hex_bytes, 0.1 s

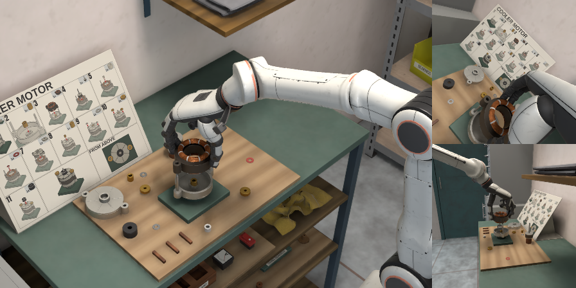R -32 1156 1252, 1 100 3, -87 0 50, 84, tips 21 13 177, 34 119 178, 9 118 178, -15 60 79, -31 59 72. Camera 1325, 1 67 74, 100 -2 0

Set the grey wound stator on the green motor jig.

7FE7FD8228008008007CB800800800800800800800800800800800800800800800
